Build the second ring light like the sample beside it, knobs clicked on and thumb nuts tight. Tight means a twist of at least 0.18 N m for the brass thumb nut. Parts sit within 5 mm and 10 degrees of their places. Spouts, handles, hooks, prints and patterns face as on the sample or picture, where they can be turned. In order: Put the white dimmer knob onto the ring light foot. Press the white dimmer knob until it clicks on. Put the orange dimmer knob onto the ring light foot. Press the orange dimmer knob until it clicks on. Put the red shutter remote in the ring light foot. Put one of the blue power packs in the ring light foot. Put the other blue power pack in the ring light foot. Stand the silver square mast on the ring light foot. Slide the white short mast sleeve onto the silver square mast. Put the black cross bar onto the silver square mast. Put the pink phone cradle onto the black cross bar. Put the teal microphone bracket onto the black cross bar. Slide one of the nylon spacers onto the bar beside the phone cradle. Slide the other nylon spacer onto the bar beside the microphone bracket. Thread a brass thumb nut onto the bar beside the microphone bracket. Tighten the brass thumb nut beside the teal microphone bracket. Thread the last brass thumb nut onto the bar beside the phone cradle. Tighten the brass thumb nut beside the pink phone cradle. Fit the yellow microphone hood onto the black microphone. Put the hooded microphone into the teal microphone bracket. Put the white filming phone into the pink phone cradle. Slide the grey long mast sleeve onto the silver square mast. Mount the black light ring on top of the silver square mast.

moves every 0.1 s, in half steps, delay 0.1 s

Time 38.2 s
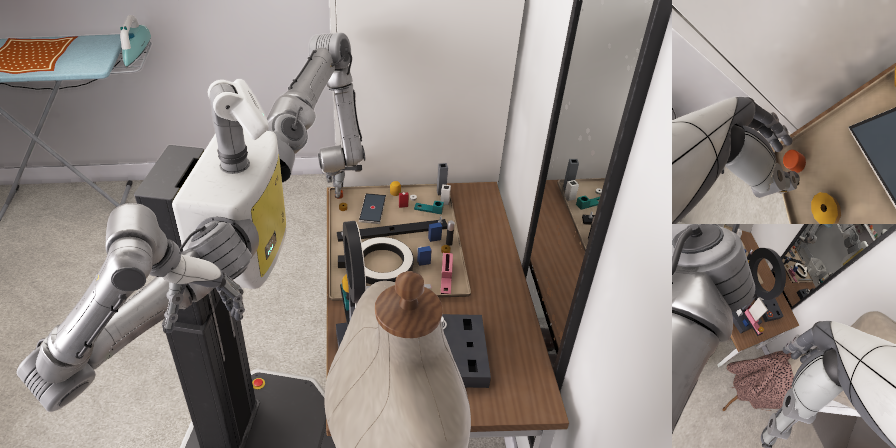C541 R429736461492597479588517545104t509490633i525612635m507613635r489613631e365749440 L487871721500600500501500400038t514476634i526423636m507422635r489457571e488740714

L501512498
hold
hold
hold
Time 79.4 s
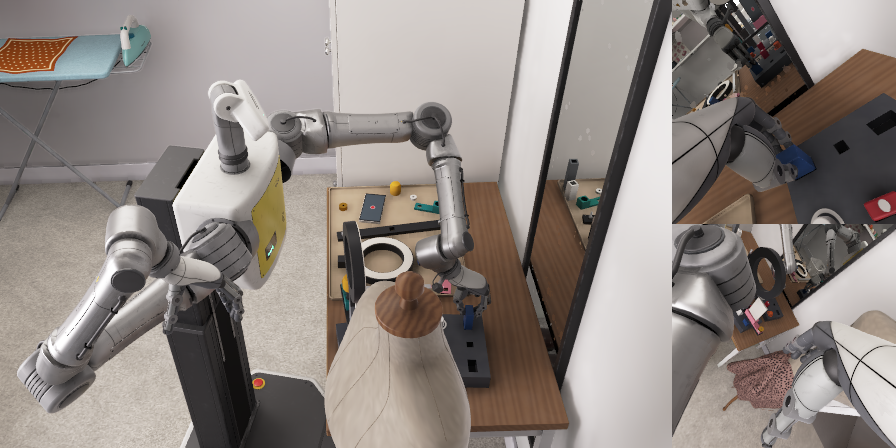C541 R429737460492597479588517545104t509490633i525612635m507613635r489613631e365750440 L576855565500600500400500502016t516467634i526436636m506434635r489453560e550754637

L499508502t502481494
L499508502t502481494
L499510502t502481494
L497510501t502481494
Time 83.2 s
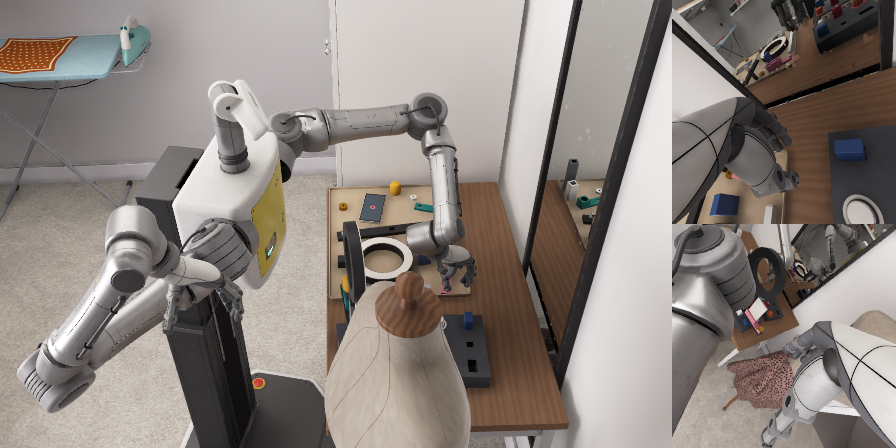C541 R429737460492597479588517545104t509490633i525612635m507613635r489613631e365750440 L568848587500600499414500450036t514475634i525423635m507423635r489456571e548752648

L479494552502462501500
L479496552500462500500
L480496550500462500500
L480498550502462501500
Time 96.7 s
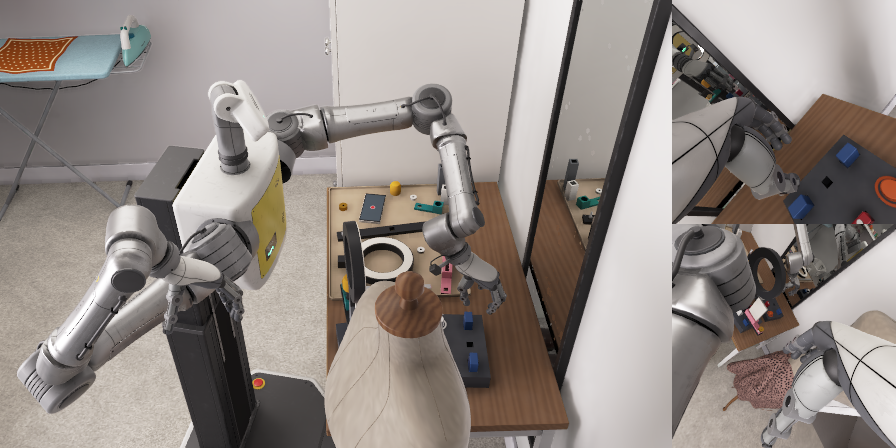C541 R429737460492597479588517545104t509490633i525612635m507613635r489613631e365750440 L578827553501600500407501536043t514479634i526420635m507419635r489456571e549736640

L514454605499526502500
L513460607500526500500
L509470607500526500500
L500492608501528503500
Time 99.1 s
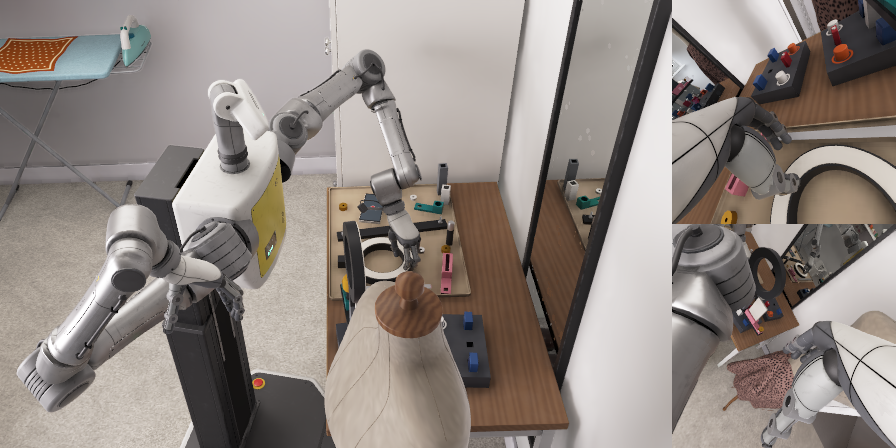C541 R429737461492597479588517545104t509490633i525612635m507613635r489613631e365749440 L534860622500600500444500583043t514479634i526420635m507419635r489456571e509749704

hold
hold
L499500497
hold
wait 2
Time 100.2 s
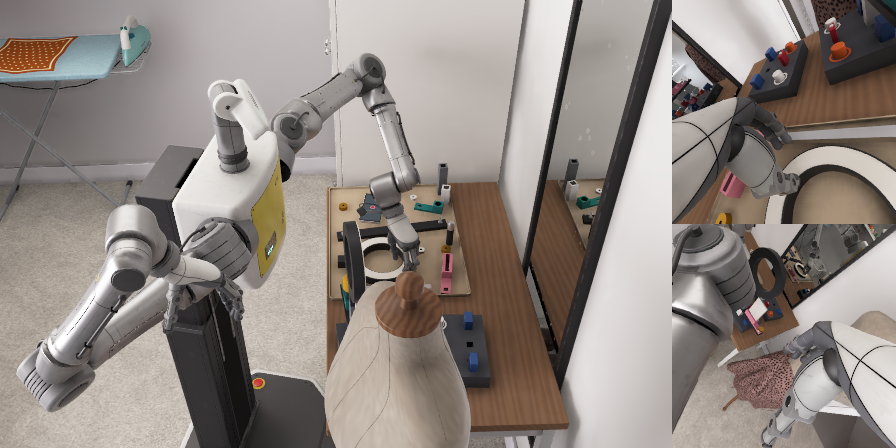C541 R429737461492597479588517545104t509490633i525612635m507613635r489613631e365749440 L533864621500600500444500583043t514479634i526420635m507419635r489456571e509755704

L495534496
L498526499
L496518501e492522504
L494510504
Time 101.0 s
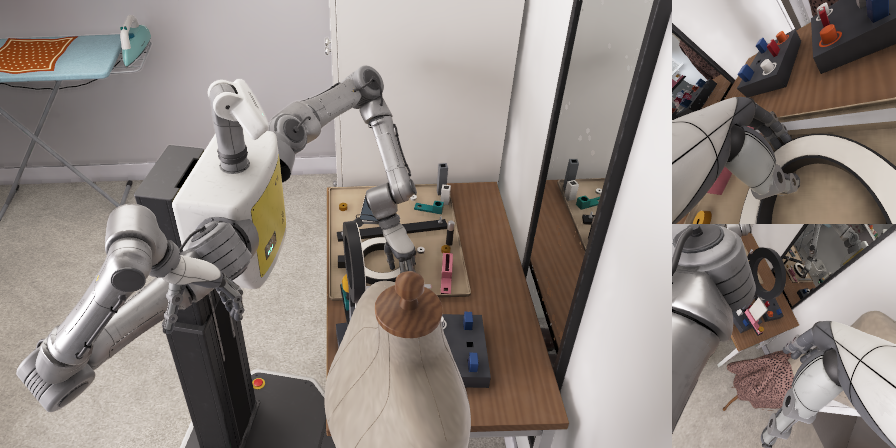C541 R429737461492597479588517545104t509490633i525612635m507613635r489613631e365749440 L531872622500600500444500583043t514479634i526420635m507419635r489456571e507761705

L488500517
L488500517
L488498517
L489498513
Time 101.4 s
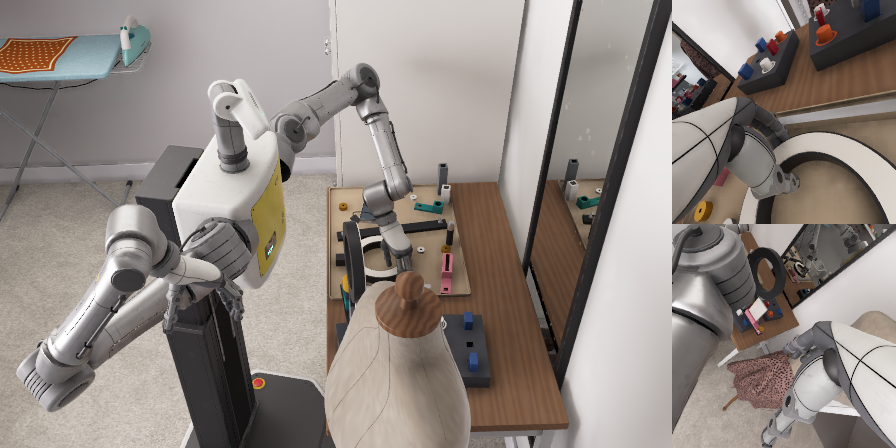C541 R429737461492597479588517545104t509490633i525612635m507613635r489613631e365749440 L529872625501600500444500583044t514479634i526419635m507419636r489456571e504760707

L492498510
L497488503
L499476497t500497500m500502500
L500468489501506496500t501494500i500499500m500505500
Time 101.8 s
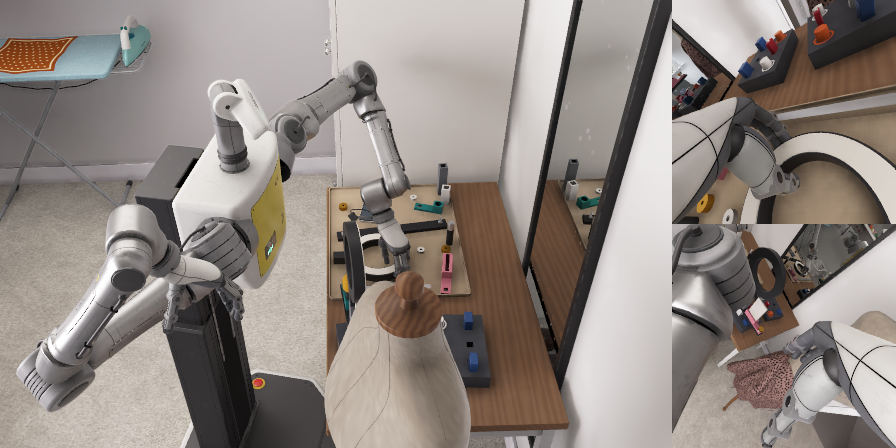C541 R429737461492597479588517545104t509490633i525612635m507613635r489613631e365749440 L528870627501600500444500583043t514479634i526419635m507419636r489456571e503757707

L500466481502514494500t501495500i500499500m500505500
L498472470503524491500i500502500m500501499
L496484463505530487500t500493499i499506500m500503499r500500498
L493490459503536484500t500499500i500502500m500502500r500501500
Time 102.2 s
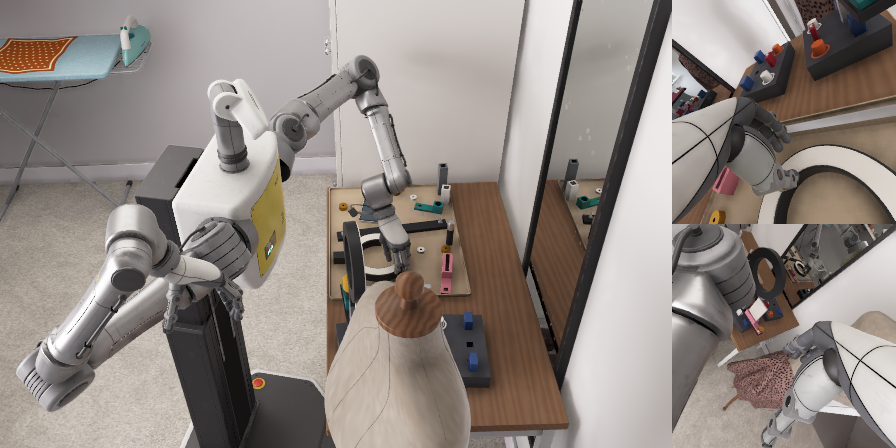C541 R429737461492597479588517545104t509490633i525612635m507613635r489613631e365749440 L528864622506600502455501589035t515473634i526420635m507423635r489456571e507754705

L492490461503536484500t500501500i500503500r500500501
L492490461505536485500t500499500i500501500r500500501
L492490461505534485500t501491498i500505499m500503499r500499498
L496490464505532487500t500501500i500501500m499500500r501500500
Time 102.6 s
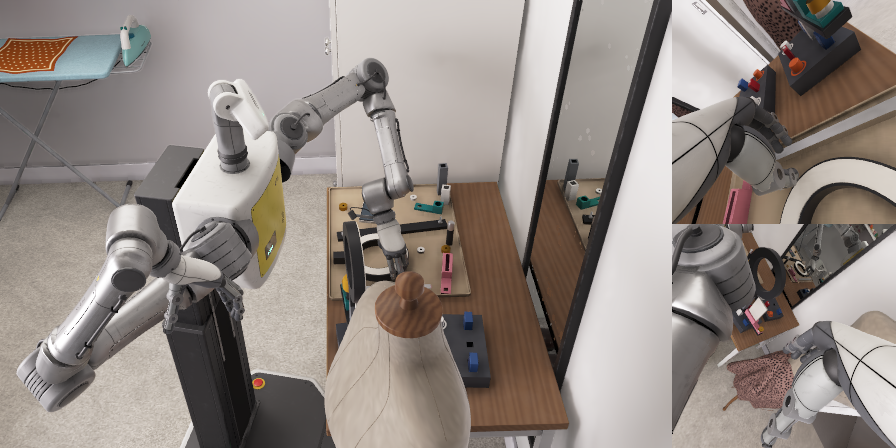C541 R429737461492597479588517545104t509490633i525612635m507613635r489613631e365749440 L528862613518598502480502598030t515471634i525424635m507426635r489457571e514754700

L495492471504528489500i500501501r500500501
L497494480503520491500t499506501m500498501
L496496488500512494500
L498498495
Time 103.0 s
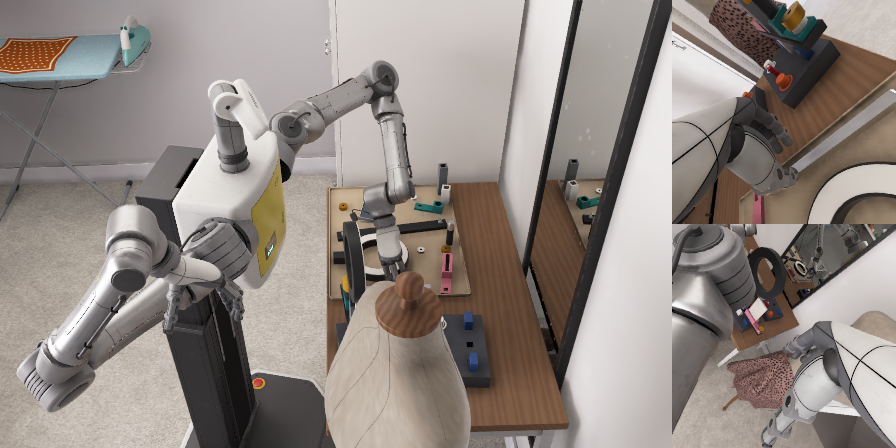C541 R429737460492597479588517545104t509490633i525612635m507613635r489613631e365749440 L527861608526597501498500600031t515472634i525426636m507425635r489456571e519754696

L498498499500502500500
hold
hold
L499510502t500499501i500503500m500502500
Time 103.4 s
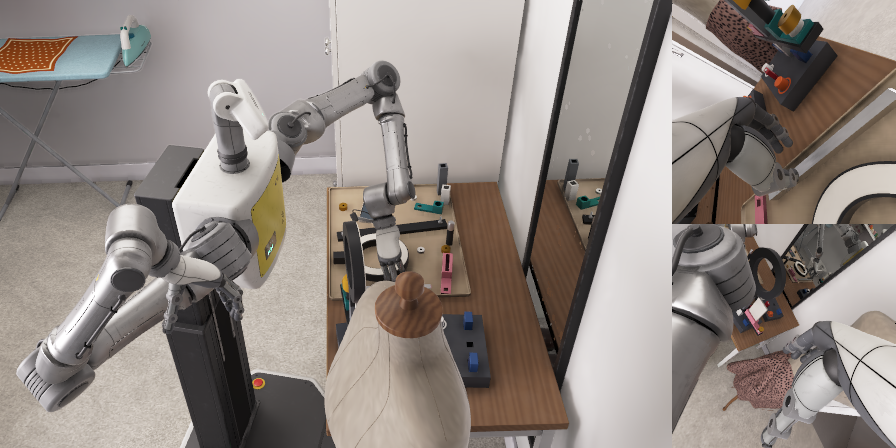C541 R429737461492597479588517545104t509490633i525612635m507613635r489613631e365749440 L527861607526596500499500600031t515473634i525426636m507425636r489456572e519753696

L501520503t500498500i500503499
L502534505t501491498i500506498m500505498r500500498
L502542505t500498500i500501500m500501500r500501500
L501540504t500494499i500503500m500503499r500500499
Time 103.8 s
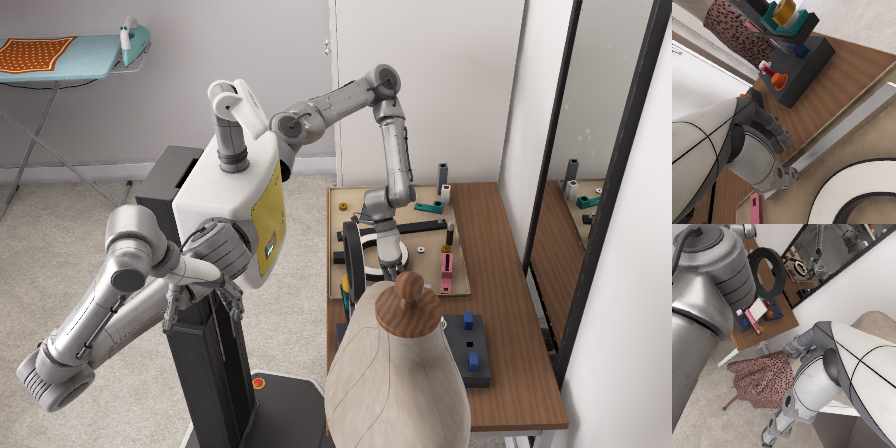C541 R429737460492597479588517545104t509490633i525612635m507613635r489613631e365749440 L528866608526597500499500600021t516468633i525431634m507429635r489456571e520759695

L499528502t501489497i499505499m500505498r500500497
L500518500t500502500i500498500m500500501r500500501
L497512501r500500502
L499508502t498509502i501495501m500497501
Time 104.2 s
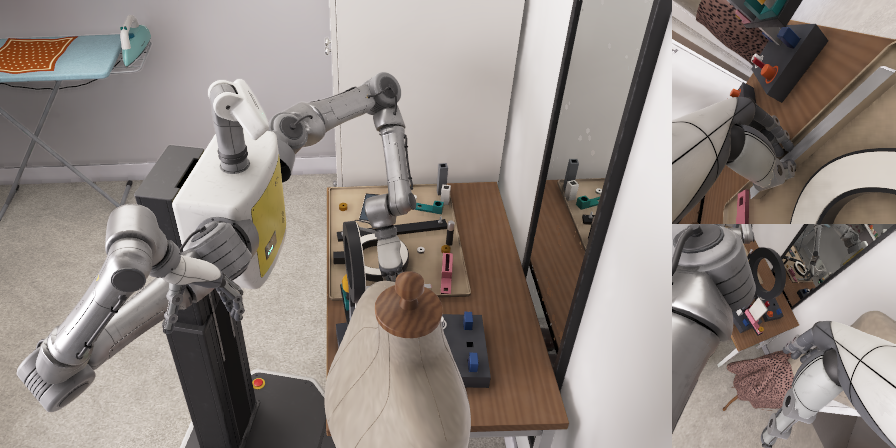C541 R429737460492597479588517545104t509490633i525612635m507613635r489613631e365749440 L528872608526597500499500600017t516465633i525431635m507431635r489457570e520763694

L499502502t499504501i500499501m500499500
L498500506t500501501
L497500509
L498502512
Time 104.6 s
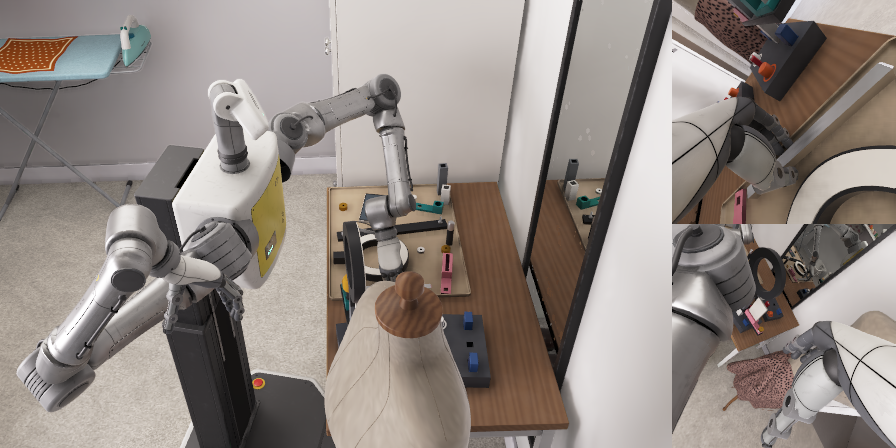C541 R429737460492597479588517545104t509490633i525612635m507613635r489613631e365749440 L528873609526596500499500600025t515470634i525429636m507429635r489456571e519763695

L499504510
hold
L499500504
Li501501499
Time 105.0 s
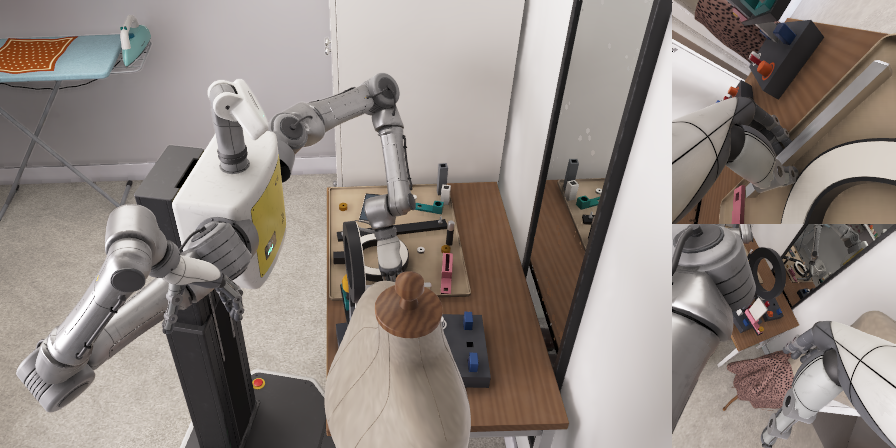C541 R429737460492597479588517545104t509490633i525612635m507613635r489613631e365749440 L528873610526596500499500600025t515470635i525428636m507429635r489456571e519763695

hold
hold
L498500499500498500500
L498500495t500501499
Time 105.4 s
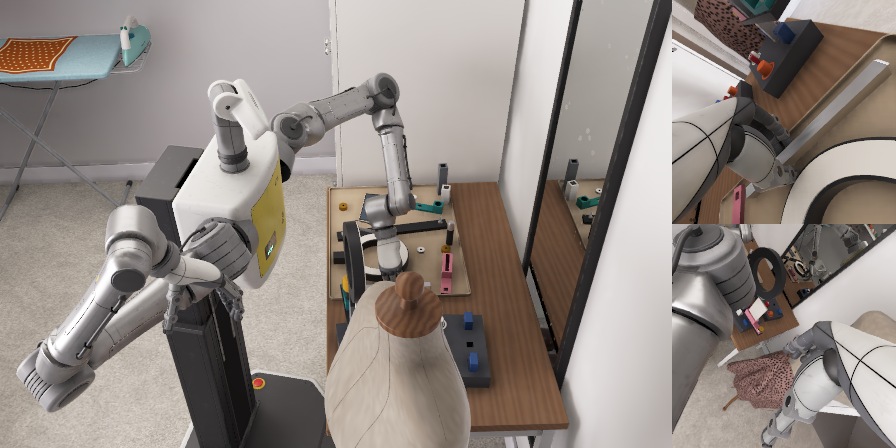C541 R429737460492597479588517545104t509490633i525612635m507613635r489613631e365749440 L528874610526597500499500600024t515469635i526429635m507429635r489456571e519763695

L498500495500498500500
L497502497500498500500i500499501
L499502497
Lt500500501i500497501
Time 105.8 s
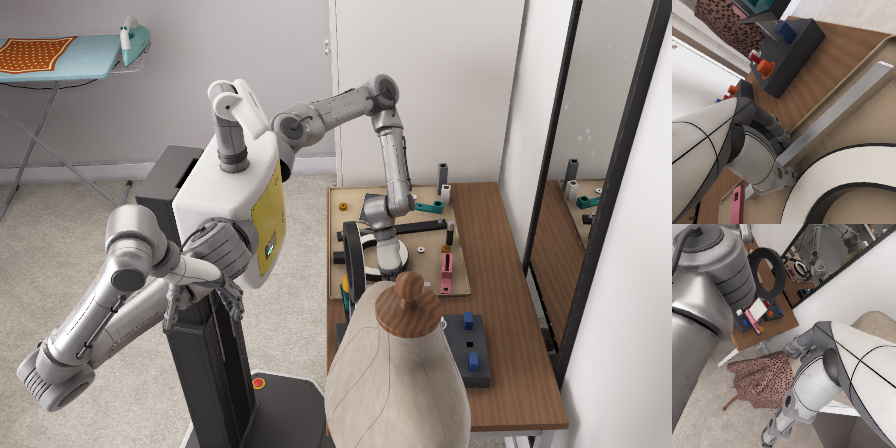C541 R429737461492597479588517545104t509490633i525612635m507613635r489613631e365749440 L528874609526597501497500600024t515470634i525432635m507429635r489456571e519764695

Li500496501
Li500495501
Lt500498500i500498501m500502500
Lt501495500i501502501m500505500
Lt501494500m500505500
Lt501494500i500504501m500505500
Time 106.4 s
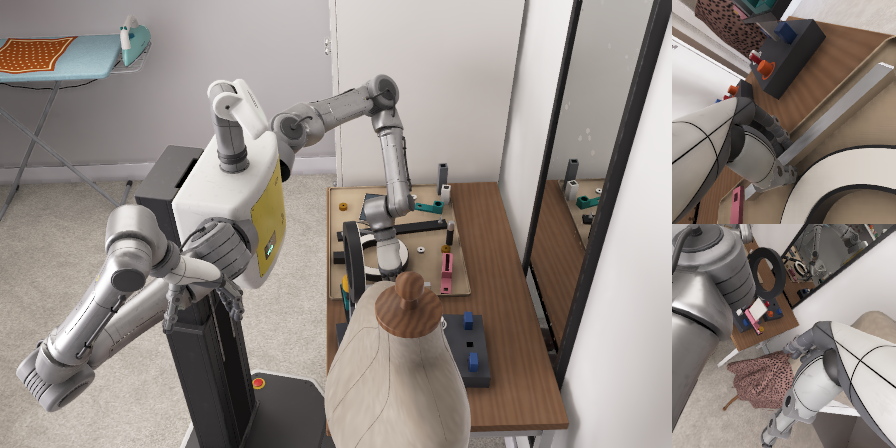C541 R429737460492597479588517545104t509490633i525612635m507613635r489613631e365749440 L528874609526597500498500600018t516467635i525433635m507432636r489456571e519764695

Lt500499500i500505500m500505500
Li500501500m500506500
Lt501488497i499505498m500504498r500500499
Lt503476492i498510496m499508495r500500497
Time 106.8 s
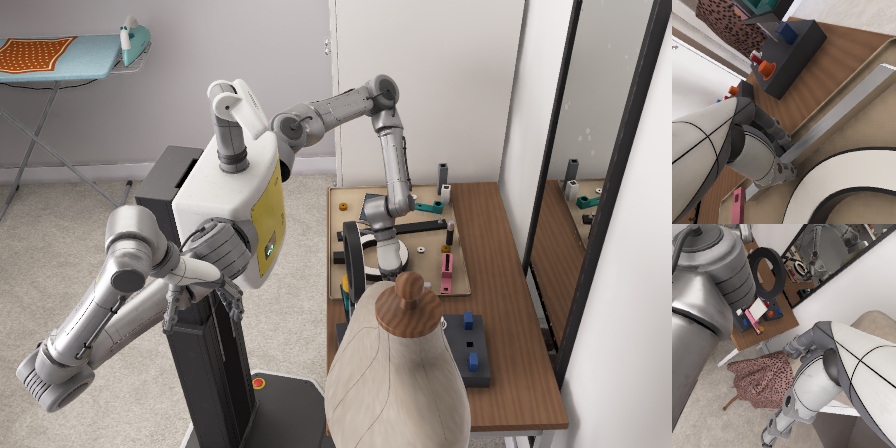C541 R429737460492597479588517545104t509490633i525612635m507613635r489613631e365749440 L528873609526597500497500600015t516467635i526435636m507437636r489456571e519764695

L499502504t504468487i498515494m499511493
L499492504t503471488m499513493r500500497
L499480504t503472488i498516494m499514493r500500497
L499466502t503472488r500500497
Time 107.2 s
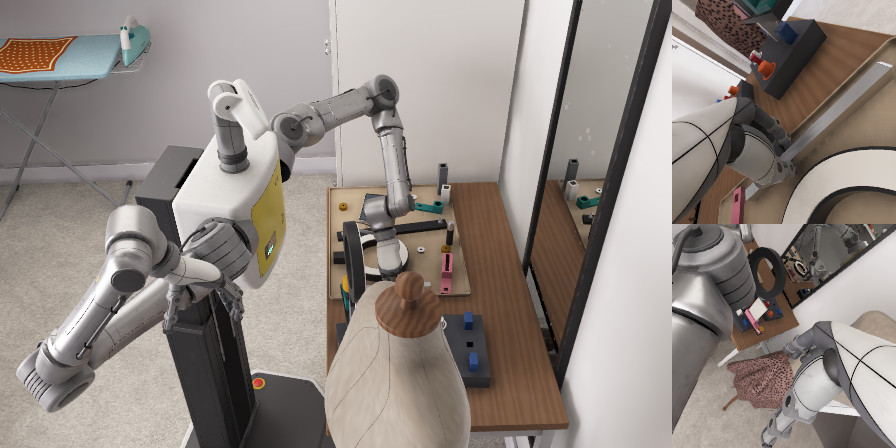C541 R429737460492597479588517545104t509490633i525612635m507613635r489613631e365749440 L528873609526597501497500600011t516463634i526436635m507435635r489456568e519762695

L500456500t502479493i497512496m500510496r500499497
L500450500t502479492r500499497
L503446497499498502500t502476491i497513495m499512495r500499497
L514436490493492508500t503473489i498515494m499513494r500499497
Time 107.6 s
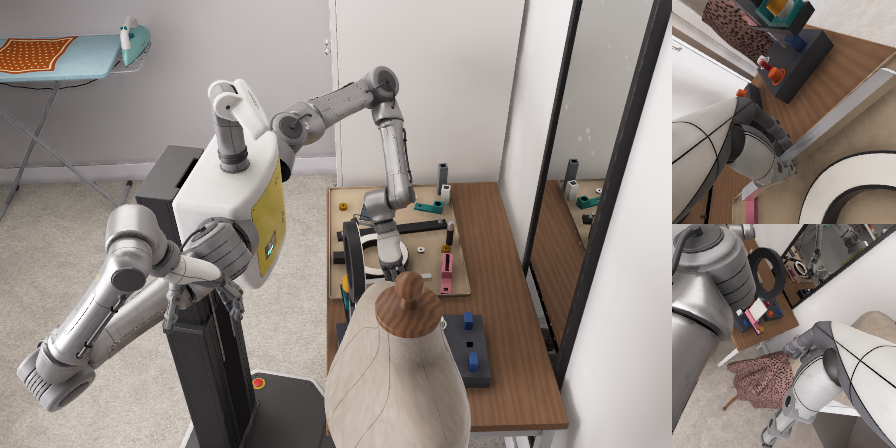C541 R429737461492597479588517545104t509490633i525612635m507613635r489613631e365749440 L528864609526597501497500600011t516463634i525435636m507435635r489455564e518754696

L527428484486486516500t503472488
L536426481480482521500t503472488r500499498
L540432478479480522500t503472488r500499499
L542438477479478522500t503472488
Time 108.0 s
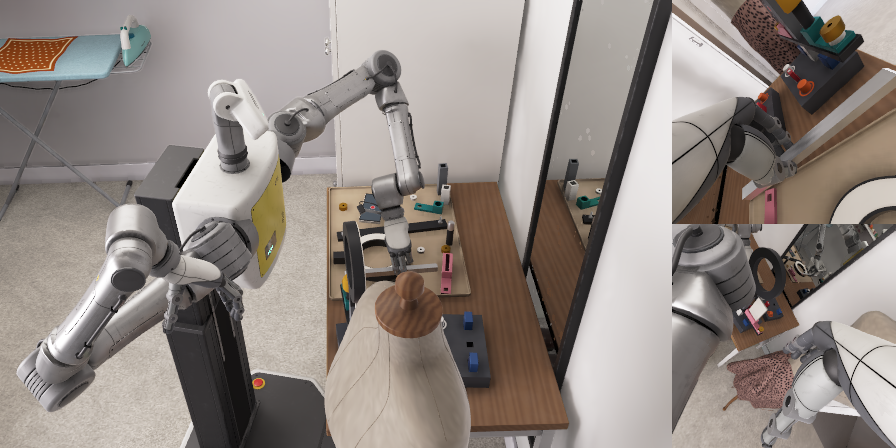C541 R429737461492597479588517545104t509490633i525612635m507613635r489613631e365749440 L534850605515599493486510599011t516463634i526436635m507436635r489454561e521739693

L540442476477478522500t503472489m498514494
L538446477477478522500t503472489e518446466
L536450477477480522500t503472488e514460471
L535456474477480522500t503472488
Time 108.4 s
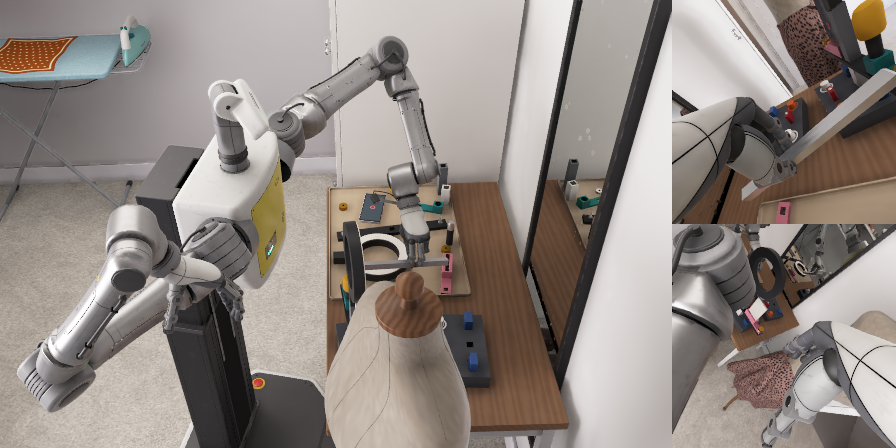C541 R429737460492597479588517545104t509490633i525612635m507613635r489613631e365749440 L542838600502598478468521592011t516463634i526436635m506436635r489454560e525727686

L532458475479478522500t503472488
L533460473479478522500t503472488
L533462473477478522500t503472488
L532464471477480522500t503472489
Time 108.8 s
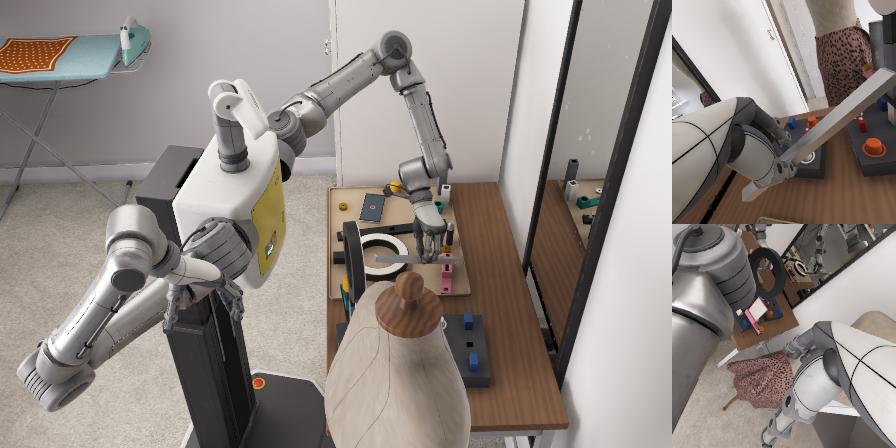C541 R429737461492597479588517545104t509490633i525612635m507613635r489613631e365749440 L549829593490592463451528582011t516463634i526436635m506436635r489454560e527724683

L530466470477478522500t502472489
L530468468477478522500t502472489
L528470470477478522500t502472488
L528470468477478522500t502471488
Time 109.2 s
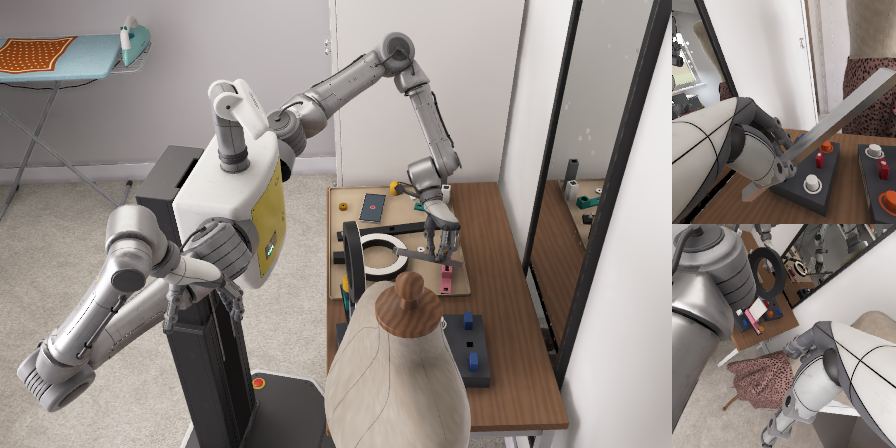C541 R429737460492597479588517545104t509490633i525612635m507613635r489613631e365749440 L556822586483583447434531568011t516464634i526436635m506436635r489454560e529726682

L529474466477478522500t502471489m500513494
L530478464476478521500t502471489
L529482461476478521500t502471488
L530488458477478522500t502471488e517542487
